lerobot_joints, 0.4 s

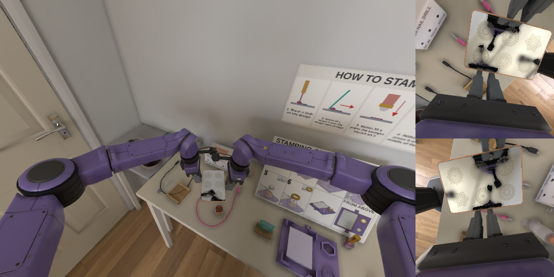R joints 97 37 77 96 76 85 -57, 517 -91 918, 0 19 -98, 100 -2 0, 14. L joints 96 24 77 81 78 85 -60, 554 37 918, 1 -18 -98, -100 1 -1, 14. Torso joints 736. Base. Camera 136 -1 1464, 78 -1 -62, -1 -100 0
{"right_j1.pos": 96.8, "right_j2.pos": 36.8, "right_j3.pos": 77.2, "right_j4.pos": 96.2, "right_j5.pos": 76.0, "right_j6.pos": 84.8, "right_j7.pos": -56.6, "right_grip.pos": 15, "left_j1.pos": 95.8, "left_j2.pos": 23.5, "left_j3.pos": 77.5, "left_j4.pos": 81.5, "left_j5.pos": 77.6, "left_j6.pos": 85.4, "left_j7.pos": -60.1, "left_grip.pos": 15, "t1.pos": 735.7, "forward.pos": 0.0, "left.pos": 0.0, "turn_left.pos": 0.0}

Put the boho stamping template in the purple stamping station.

{"right_j1.pos": 97.8, "right_j2.pos": 44.7, "right_j3.pos": 76.7, "right_j4.pos": 99.6, "right_j5.pos": 76.6, "right_j6.pos": 87.1, "right_j7.pos": -68.4, "right_grip.pos": 15, "left_j1.pos": 95.5, "left_j2.pos": 18.1, "left_j3.pos": 78.8, "left_j4.pos": 82.8, "left_j5.pos": 76.2, "left_j6.pos": 84.3, "left_j7.pos": -46.4, "left_grip.pos": 15, "t1.pos": 736.2, "forward.pos": 0.0, "left.pos": 0.0, "turn_left.pos": 0.0}
